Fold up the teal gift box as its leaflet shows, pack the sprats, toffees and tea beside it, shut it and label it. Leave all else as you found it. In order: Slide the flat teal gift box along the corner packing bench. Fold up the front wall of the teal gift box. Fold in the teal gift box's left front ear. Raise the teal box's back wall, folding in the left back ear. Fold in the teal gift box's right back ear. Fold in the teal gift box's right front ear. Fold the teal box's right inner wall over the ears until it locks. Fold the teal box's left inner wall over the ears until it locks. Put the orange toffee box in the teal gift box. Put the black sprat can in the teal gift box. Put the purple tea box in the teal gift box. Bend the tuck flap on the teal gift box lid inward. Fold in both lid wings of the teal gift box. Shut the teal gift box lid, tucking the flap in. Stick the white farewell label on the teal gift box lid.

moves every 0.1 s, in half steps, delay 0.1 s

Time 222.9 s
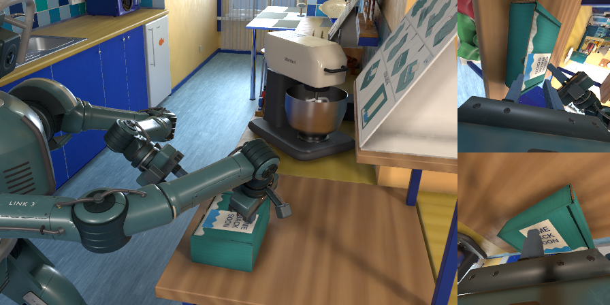C525 R509643468496590543440532427000e448603406 L480634478576562479560421484042e448623561

R479498506475460471500 L525478589509500530514
R483508504476464475500 L541484588509500530500
R486514504483474483500 L545486589509500530514
R493518502490486490500 L547486591510500532500e472470540
R497514500 L544486588509500530507
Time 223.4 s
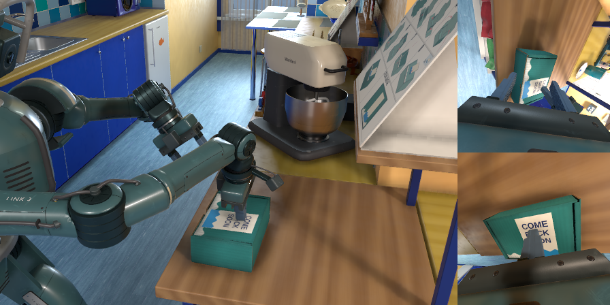C525 R505644469507597524473525407000e447600404 L485628502557581484578441478073e439615577

R496498502 L535486573508500525500
R489484504 L527490556506498518500
R476490506 L514496530
R470504509 L505500509502500501500
R476514506
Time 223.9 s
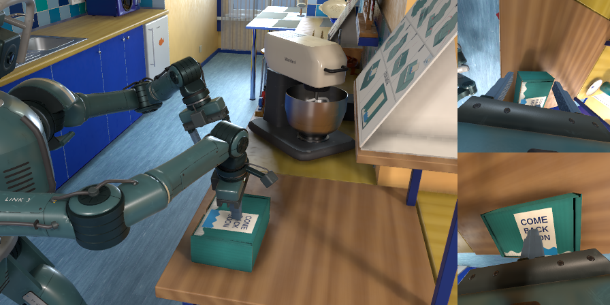C525 R502643470509597523475525406000e447600402 L493625519539591488588459476080e436610581

R490514502
R494500501
R490484502
R476488506
R468504510
